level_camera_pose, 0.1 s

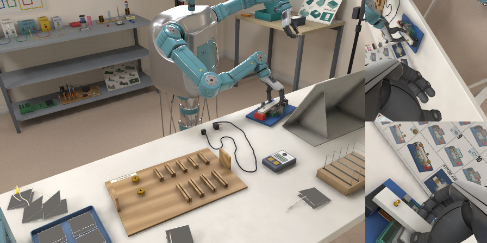R 402 727 1403, 0 100 -1, 68 0 -73, 25, tips 15 27 124, 25 66 126, 6 67 126. L 603 514 1810, 68 73 -6, 46 -36 81, 22, tips 15 -28 124, 24 -65 125, 7 -66 125. Base. Camera 785, -3 50 87, 100 6 0
R601682601500600499568500427025t500500500i500500500m500500500 L651628703568573494546464581022t500500500i500500500m500500500 B500500500

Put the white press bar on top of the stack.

R601682601500600499568500427039t500492500i499509500m500508500 L651628702568573494546464581022i500501500m500501500
